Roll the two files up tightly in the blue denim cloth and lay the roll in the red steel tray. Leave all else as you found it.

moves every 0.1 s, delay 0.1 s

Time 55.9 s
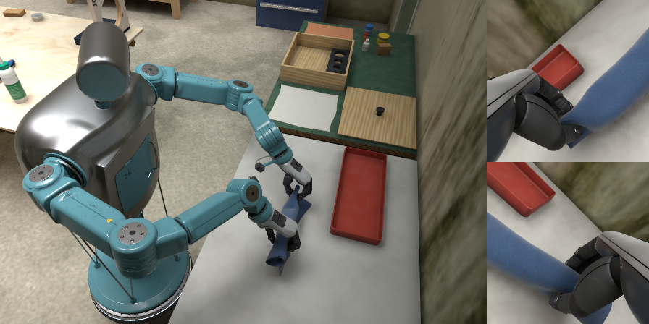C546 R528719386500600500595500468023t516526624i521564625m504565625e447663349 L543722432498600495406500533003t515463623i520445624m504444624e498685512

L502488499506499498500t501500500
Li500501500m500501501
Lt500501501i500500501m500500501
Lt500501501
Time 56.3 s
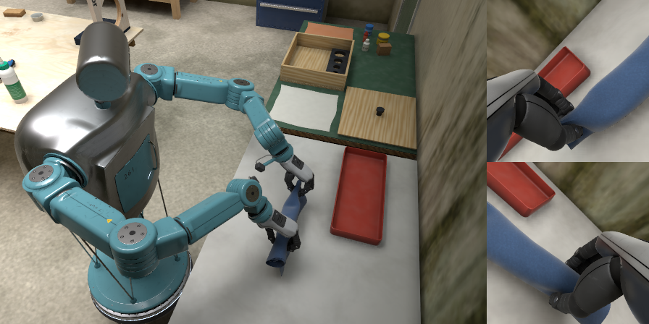C546 R528719386500600500595500468023t516526624i521564625m504565625e447663349 L544719432500600500405500532004t516464623i521445624m504444625e498682509

hold
Lm500501500
Li501496500m500496500
Ri500494499 Lt500501500i501495500m500495500
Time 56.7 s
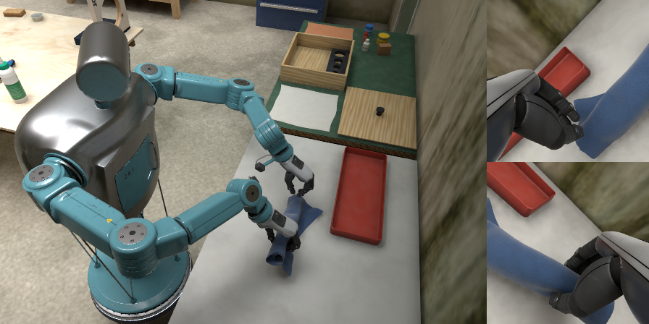C546 R528719386500600500595500468023t516526624i521564625m504565625e447663349 L544719432500600500405500532005t515465624i521445625m504444625e498682509

hold
Rt500510498
hold
Rm500496499
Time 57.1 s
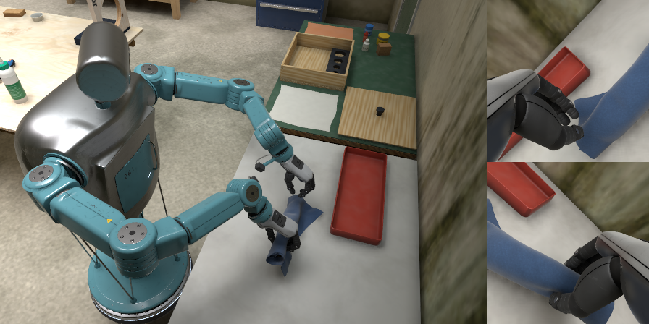C546 R528719386500600500595500468023t515526624i521564625m504565625e447663349 L544719432500600500405500532011t515466624i521440625m504440625e498682509

Ri500493498 Lt500501500i500499500
Rt501511498 L499501501t500507500i500493500m500494500
Rm500495499 L499502501t500513500i500488500m500488500
L499502501t500516500i500484500m500484500
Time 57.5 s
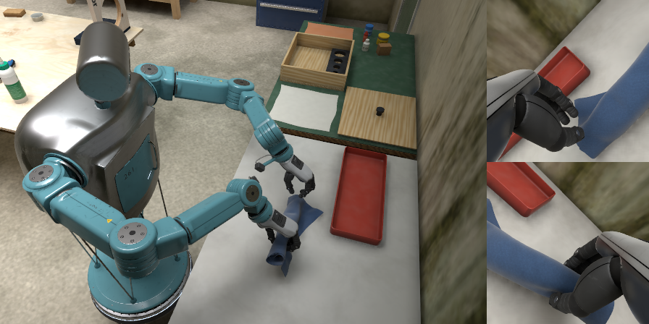C546 R528719386500600500595500468023t515526624i521563625m504565626e447663349 L543720432500600500405500532019t515470624i521436625m504436625e498682509

Ri499493498 L499502500t500518500i500483500m500483500
Rt500512497i499492498m500495498 L499503500t500513500i500487500m500487500
L499503501m500493500
L499503501
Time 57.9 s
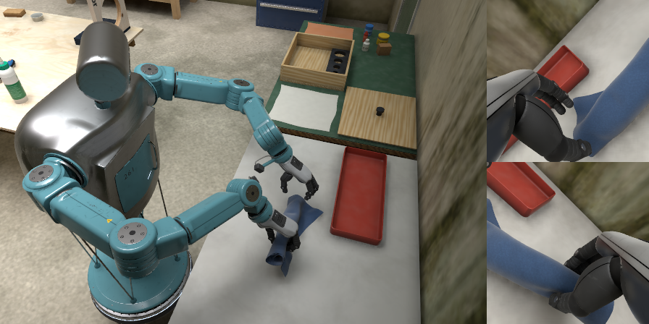C546 R528719386500600500595500468023t515526624i521563625m504564626e447663349 L543721432500600500405500532057t515489624i522417625m504417625e498683509

L499502501500500499500
L499502500
L499503500
L499503501
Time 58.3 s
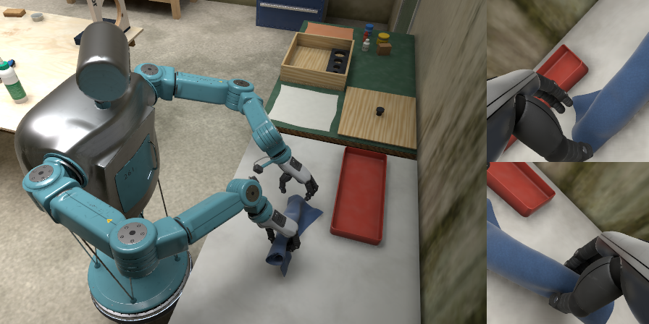C546 R528719386500600500595500468023t515526624i521563625m504564626e447663349 L543722432501600500405501533060t515491624i522416625m504416625e498684510

L499503501
L499502501
L499503500
L500507500
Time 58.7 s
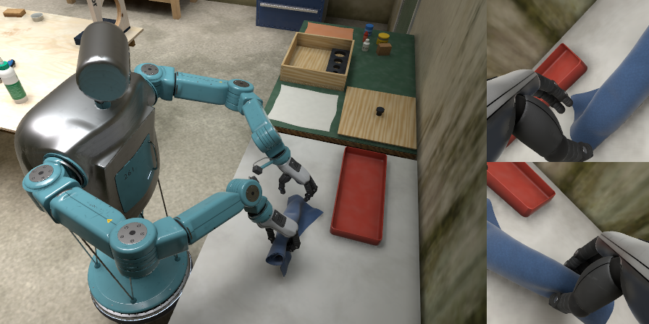C546 R528719386500600500595500468023t515526624i521563625m504564626e447663349 L542723432501600500405501532060t515491624i522416625m504416625e498684510

L500514500
L500519500
L500520500
L499519500
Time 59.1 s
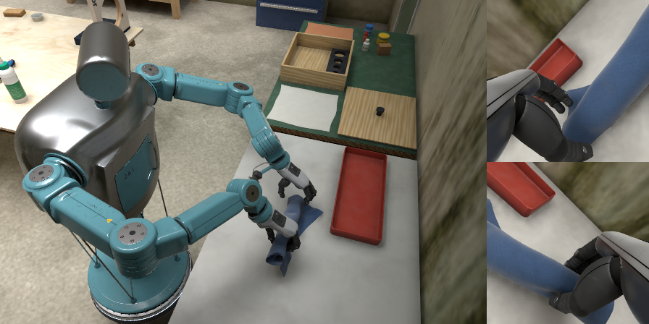C546 R528719386500600500595500468023t515526624i521563625m504564626e447663349 L542730432501600500405501532060t515491624i522416625m504416625e497688511

L500517500
L500513500
hold
hold
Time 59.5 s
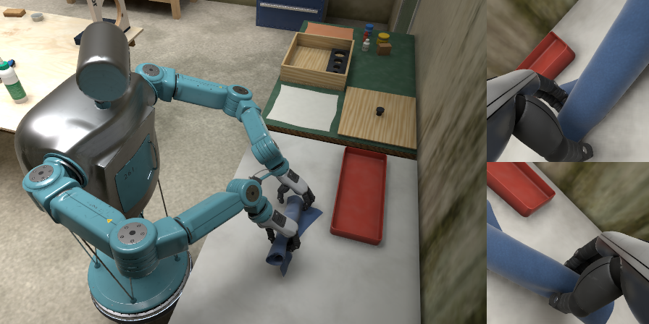C546 R528719386500600500595500468023t515526624i521563625m504564626e447663349 L542735432501600500405501533060t515491624i522416625m504416625e496691511

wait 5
Lt500495500i500504500m500504500
Lt500494500i500505500m500505500
Lt500494500i500505500m500505500
Lt500495500i500505500m500505500
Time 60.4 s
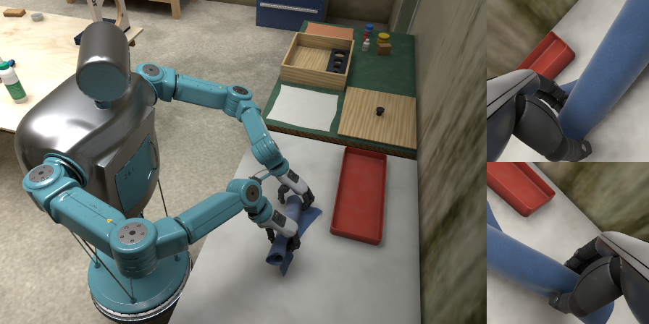C546 R528719386500600500595500468023t515526624i521563625m504564626e447663349 L542735432501600500405501532052t515486624i522419625m504420625e496691511

Li500505500m500505500
Lt500497500i500505500m500505500
Lt500497500i500505500m500505500
Lt500496500i500505500m500505500
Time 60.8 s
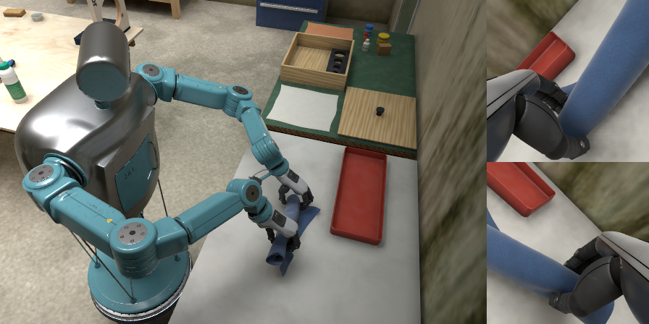C546 R528719386500600500595500468023t515526624i521563625m504564626e447663349 L542735432501600500405501532042t515482624i522425625m504426625e496691511

Lt500496500i500505500m500505500
Lt500496500i500505500m500505500
Lt500496500i500505500m500505500
Lt500496500i500505500m500505500
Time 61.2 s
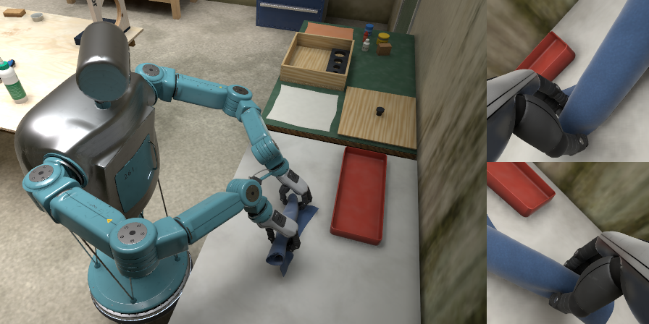C546 R528719386500600500595500468023t515526624i521563625m504564626e447663349 L542735432501600500405501532030t515477624i522431626m504433625e496691511

Lt500496500i500506500m500505500
Lt500496500i500506500m500505500
Lt500496500i499506500m500505500
Lt499495500i499507500m500505500
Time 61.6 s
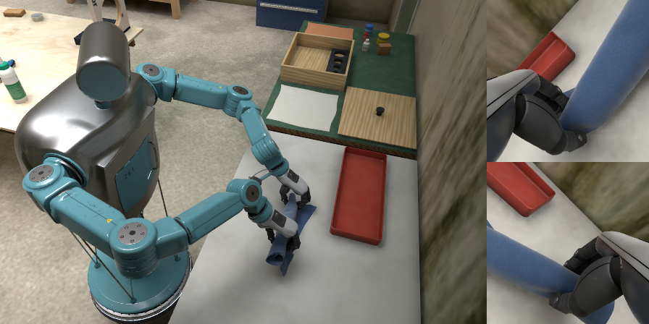C546 R528719386500600500595500468023t515526624i521563625m504564626e447663349 L542735432501600500405501532021t516474624i522436626m504438625e496691511

Lt499495500i500507499m500505500
Lt500495500i500508499m500505500
Lt500494500i500507499m500505500
Lt500494500i500506500m500505500
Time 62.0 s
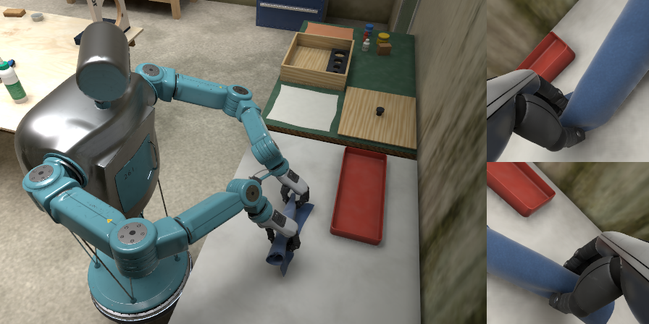C546 R528719386500600500595500468023t515526624i521563625m504564626e447663349 L542735432501600500405501532009t515469625i521444626m504445625e496691511

Lt500493499i500506499m500505500
Lt500492499i500507499m500505500
Lt499496499i500507498m500506499
Lt500491498i499506498m500503499
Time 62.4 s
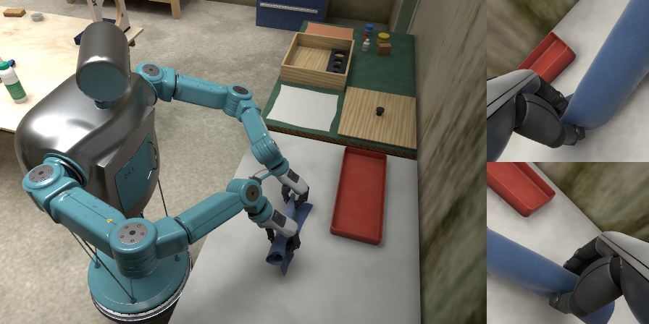C546 R528719386500600500595500468023t515526624i521563625m504564626e447663349 L542735432501600500405501532005t516468626i522447626m504449626e496691511

Lt500483495i498510496m500505497
Lt501476492i498514494m501507496
Lt501475491
hold
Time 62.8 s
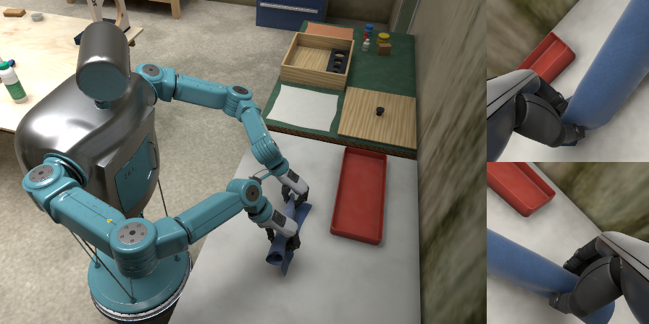C546 R528719386500600500595500468023t515526624i521563625m504564626e447663349 L542735432501600500405501533003t516467625i521448626m504449626e496691510

hold
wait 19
L501493502
L502485504e503489504
L503478504
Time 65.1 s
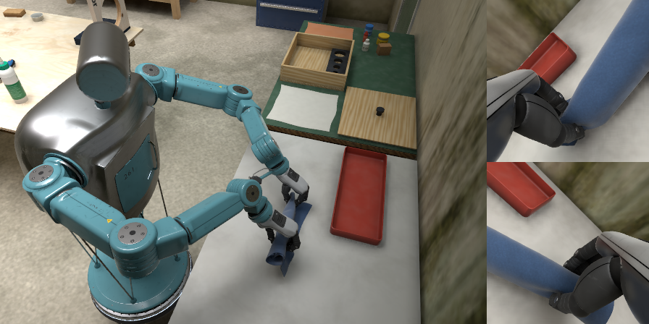C546 R528719386500600500595500468023t515526624i521563625m504564626e447663349 L543732433501600500405501532003t516466625i521448626m505449626e497689511

L503476503
L503475502
L503476501500500501500
L502478501
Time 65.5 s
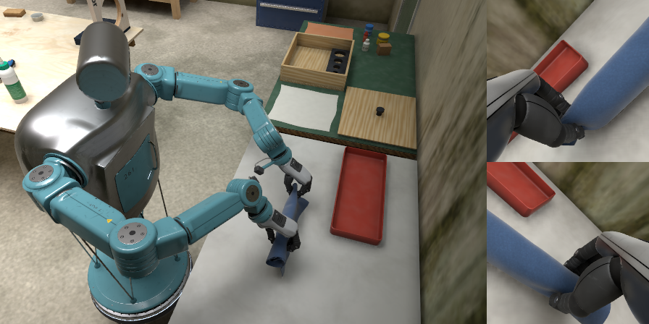C546 R528719386500600500595500468023t515526624i521563625m504564626e447663349 L544723434501600500405501532003t516466625i521448626m505449626e498685512

L502482501
L501489500
hold
hold
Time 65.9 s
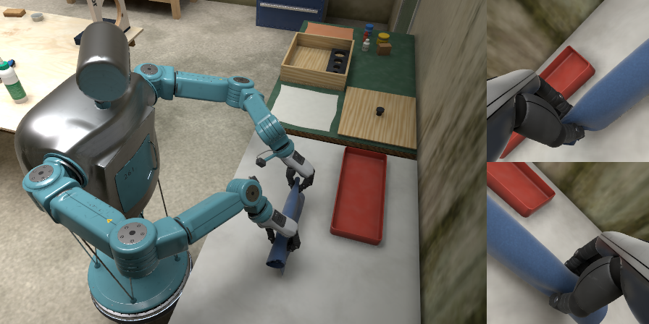C546 R528719386500600500595500468023t515526624i521563625m504564626e447663349 L544717434500600500405500532003t516466625i521448626m505449626e498682511

hold
hold
hold
hold
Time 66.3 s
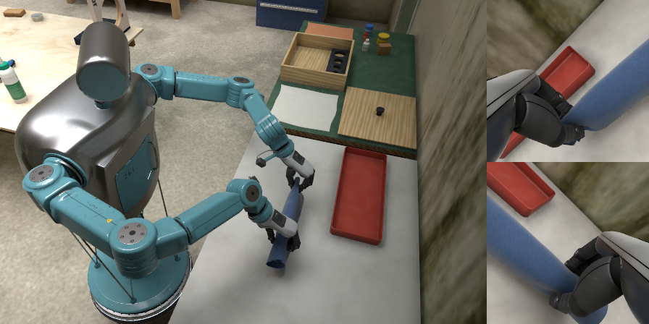C546 R528719386500600500595500468023t515526624i521563625m504564626e447663349 L544717434500600500405500532003t516466625i521448626m505449626e498682511

hold
B501501500
B502503500
B504504500
B505505501
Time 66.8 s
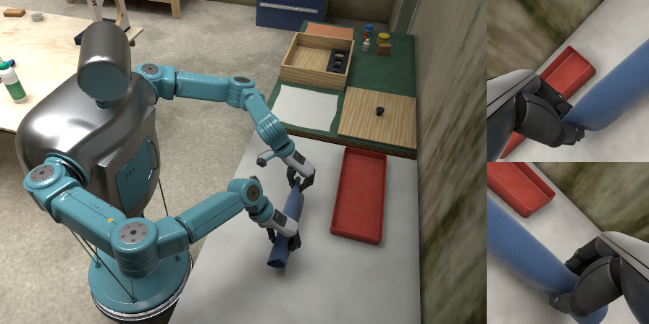C546 R529719387500600500595500468023t515526624i521563625m504564626e447663349 L545717435500600500405500532003t516466625i521448626m505449626e499682511

B505506501
B505507501
B506507501
B506507500
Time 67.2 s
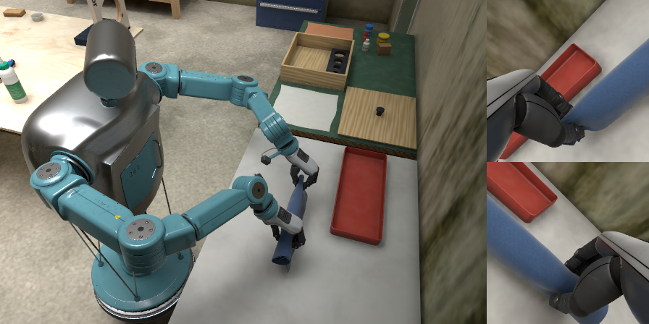C546 R532719389500600500595500468023t515526624i521563625m504564626e450663351 L548717437500600500405500532003t516466625i521448626m505449626e502682513

B506508500
B507508501
B507507501
B506507501
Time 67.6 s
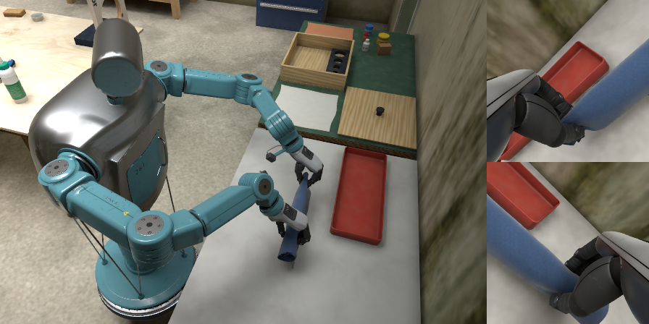C546 R536719392500600500595500468023t515526624i521563625m504564626e454663353 L552717440500600500405500532003t516466625i521448626m505449626e505682516

B505507501
B505506500
B504505500
B503504500
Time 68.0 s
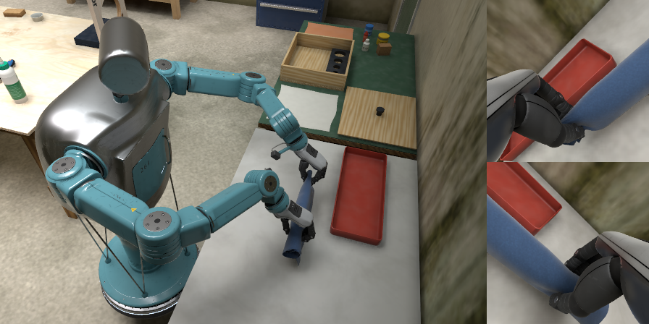C546 R540719394500600500595500469023t515526624i521563625m504564626e458663356 L556717442500600500405500532003t516466625i521448626m505449626e509682518

B502502501
hold
B501501500
hold
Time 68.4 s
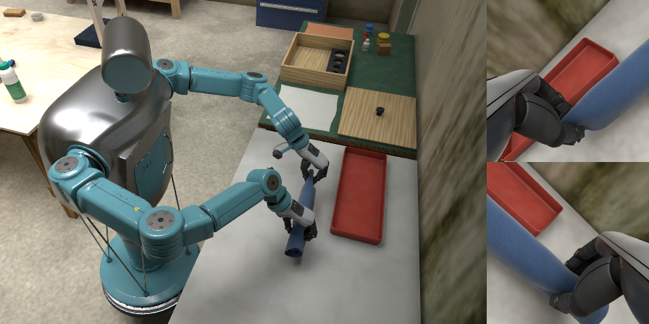C546 R540719394500600500595500469023t515526624i521563625m504564626e459663356 L556717442500600500405500532003t516466625i521448626m505449626e510682519

B502502500
B503503500
B504505500
B505506501
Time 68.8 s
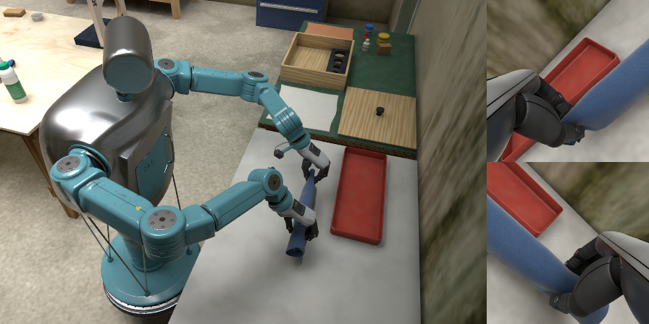C546 R542719395500600500595500469023t515526624i521563625m504564626e461663357 L558717443500600500405500532003t516466625i521448626m505449626e511682520

B505506501
B506507501
B506507501
B506508501
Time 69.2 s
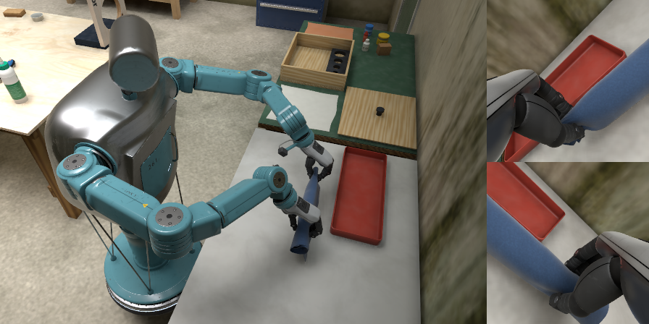C546 R546719398500600500595500469023t515526624i521563625m504564626e465663359 L561717446500600500405500531003t516466625i521448626m505449626e515682522

B507508500
B507508500
B506507501
B505506501
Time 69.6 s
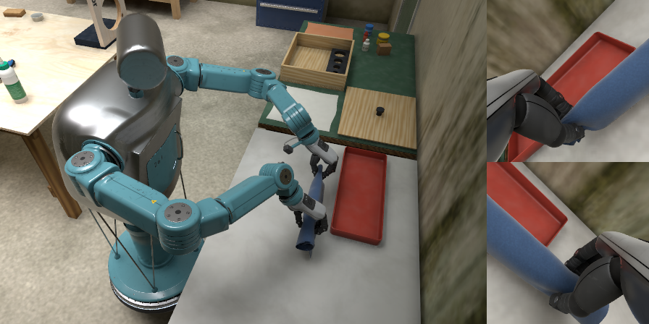C546 R549719400500600500595500469023t515526624i521563625m504564626e468663361 L565717448500600500405500531003t516466625i521448626m505449626e518682524

B505506501
B505505500
B504504500
B503503500
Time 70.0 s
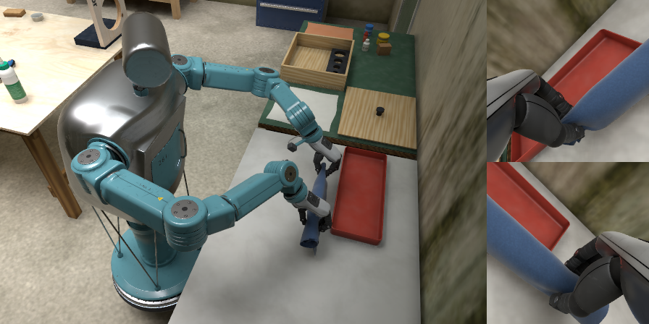C546 R552719402500600500595500469023t515526624i521563625m504564626e471663363 L568717450500600500405500531003t516466625i521448626m505449626e520682526

B502502500
hold
B500501500
B501502501
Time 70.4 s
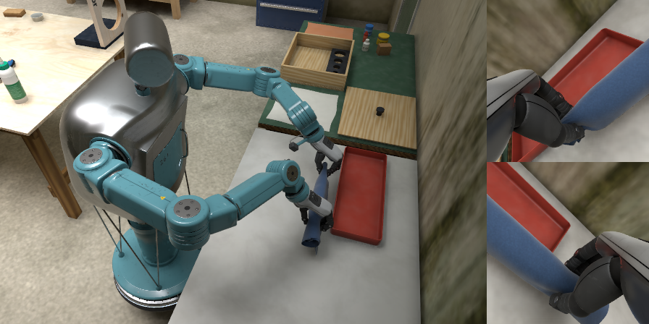C546 R553719402500600500595500469023t515526624i521563625m504564626e472663364 L569717450500600500405500531003t516466625i521448626m505449626e522682527

B502503501
B503504500
B504505500
B506506501
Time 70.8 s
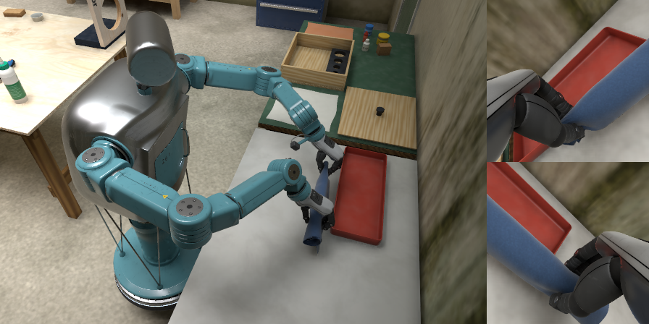C546 R554719403500600500595500469023t515526624i521563625m504564626e473663365 L570717452500600500405500531003t516466625i521448626m505449626e523682528

B506507501
B506507501
B506507500
B507508500
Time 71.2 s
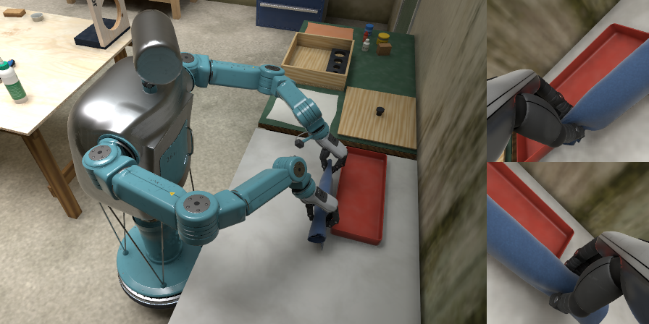C546 R558719406500600500595500470023t515526624i521563625m504564626e477663367 L573717454500600500405500531003t516466625i521448626m505449626e526682530

B507508501
B506507501
B505507501
B505506501
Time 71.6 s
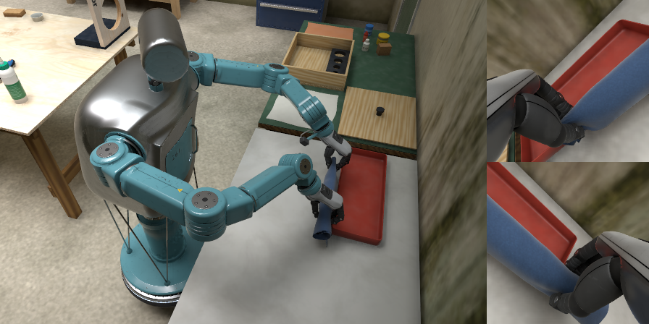C546 R562719409500600500595500470023t515526624i521563625m504564626e482663370 L578717457500600500405500531003t516466625i521448626m505449626e530682533

B505506500
B504505500
B503503500
B502502501
